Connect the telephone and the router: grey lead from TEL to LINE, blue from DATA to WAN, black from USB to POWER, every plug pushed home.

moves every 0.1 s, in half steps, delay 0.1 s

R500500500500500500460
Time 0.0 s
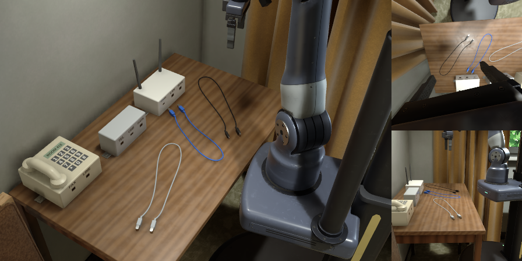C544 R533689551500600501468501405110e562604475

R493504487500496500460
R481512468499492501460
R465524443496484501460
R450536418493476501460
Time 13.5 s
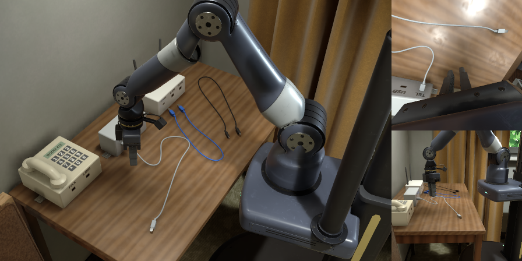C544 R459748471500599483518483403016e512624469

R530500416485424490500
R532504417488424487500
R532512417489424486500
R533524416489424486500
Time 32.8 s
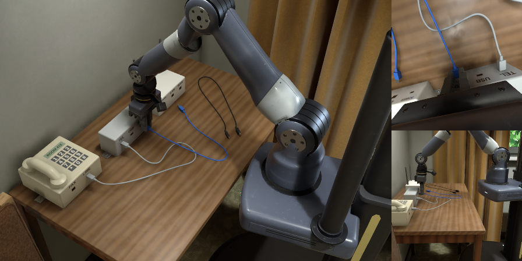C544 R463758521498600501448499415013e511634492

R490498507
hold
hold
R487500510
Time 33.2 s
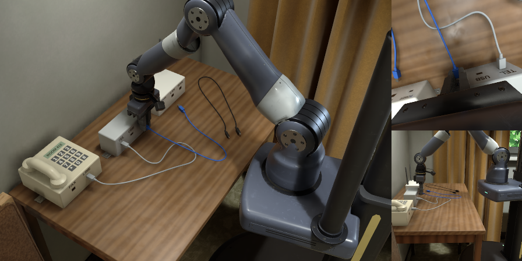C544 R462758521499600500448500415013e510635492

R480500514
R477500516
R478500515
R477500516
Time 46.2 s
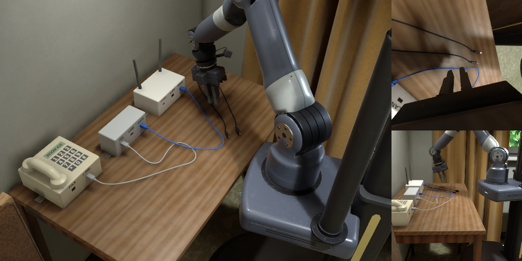C544 R522748540527595483580468449017e536625506

R544510459493428484500
R545516460496428484500
R545522460498430486500
R541528464499436487500
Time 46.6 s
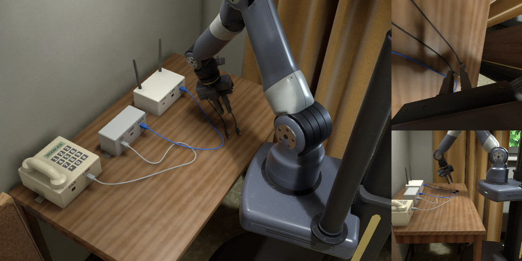C544 R531752532543590499590457498017e532624501

R532532470503446489500
R523530478503460492500
R517524483500476494500
R513516490500488497500
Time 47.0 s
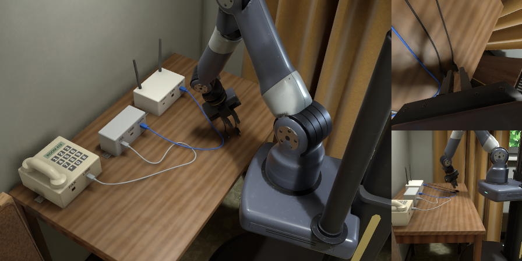C544 R536758527547587514584451525017e528625500

R507508493501494499500
R503504497
hold
hold
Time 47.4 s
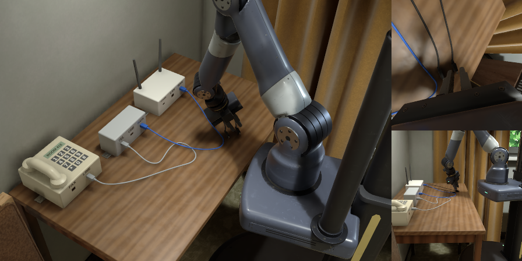C544 R538760526547587516582450528017e526627500

hold
R500514503
R498526504499502501500
R500522503
R501514501500500500500
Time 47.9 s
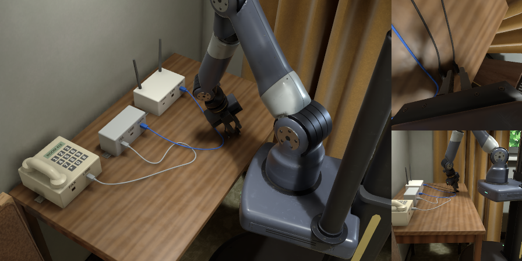C544 R537763526547587515582450527017e524630503

R500512500
R500510500
R507504502
R511504503
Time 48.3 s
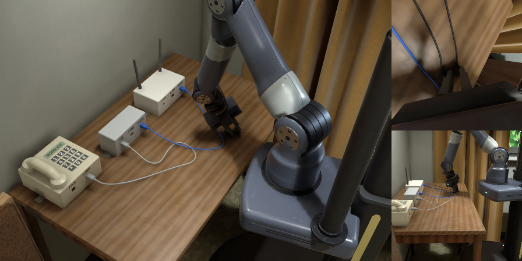C544 R537765526548587515582450527017e523631504

R515506505
R515508505498500504500
R511510503494500517500
R506508500491500528500
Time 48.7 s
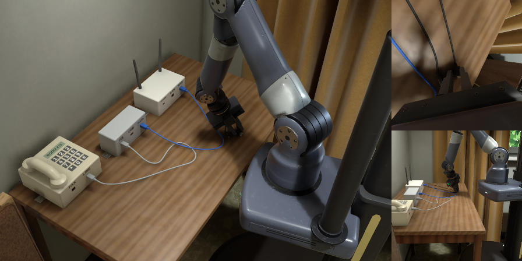C544 R540765527547587515582450528018e525631505

R503506500494500522500
hold
hold
R501502499499502501497
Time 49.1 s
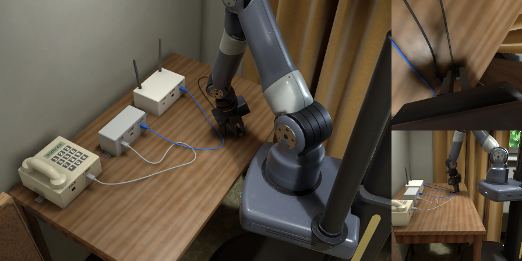C544 R541766527535593512588464529017e531628507

R504502499495508513500
R506502500491512525500
R506504500491516531496
R506504500492516532509
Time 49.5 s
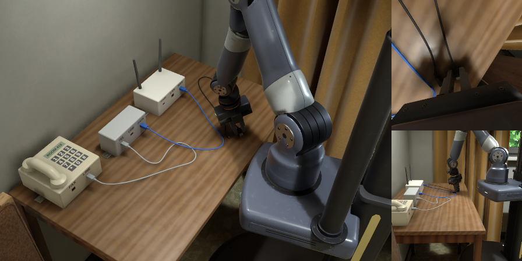C544 R541767527523597505594476525016e539626509

R506504500493516534500
R504504502496516531500
R503502503498510518500
R501502501
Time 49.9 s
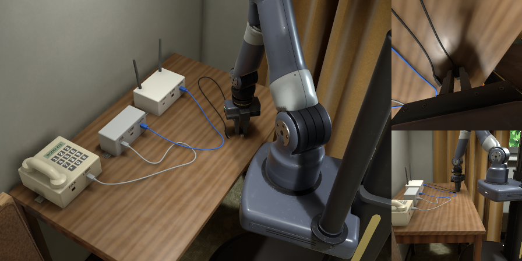C544 R543767528500600500599500514016e549625512

R500502500
hold
hold
R500480500500500500490
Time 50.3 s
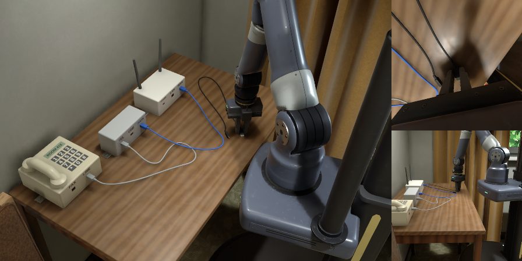C544 R543767528500600499599501514016e549625513

R500452500500502500500
R500418497500518500500
R493396496500538500500
R466400488500554500500
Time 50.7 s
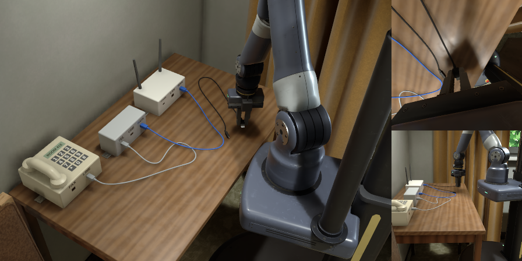C544 R542754528499600500600501504015e552618503

R437424477499564499500
R412458471499570499500
R398488468499574499500
R395502465499576501500
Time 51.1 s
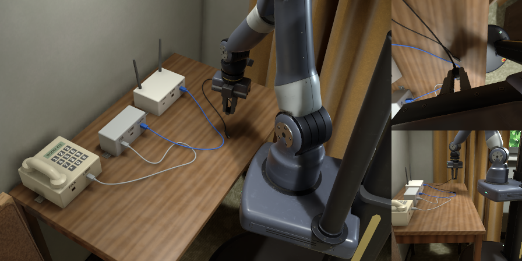C544 R527740523500600500590500456015e552609486

R396504466499576501500
R396504466500578500500
R399504466500578500500
R399504466499578501500
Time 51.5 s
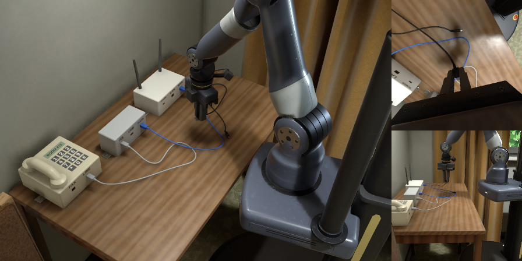C544 R501741514500600500544500410015e538612482

R398504468499576501500
R393504466500576500500
R391506466500574500500
R392520473499570501500
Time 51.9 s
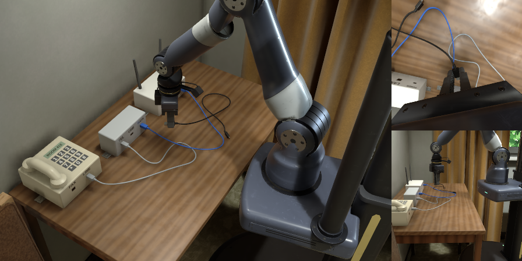C544 R478742506500600500488500401015e525617480

R397536482499566501500
R422550497500552500500
R449554507501536501500
R473544512500520503500
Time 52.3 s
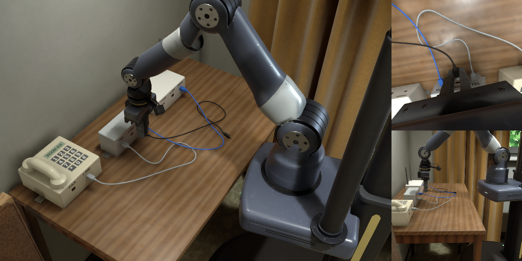C544 R461750504501600500453500412015e514626481

R487530510499510501500
R494516506
R498508504
hold
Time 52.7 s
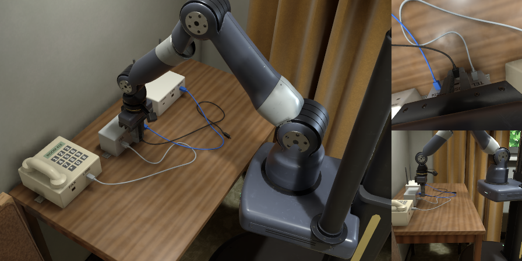C544 R458757506500600499447499415015e508632484

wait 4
R503498500
hold
hold
R501500513503500503500
R499502523506502506500
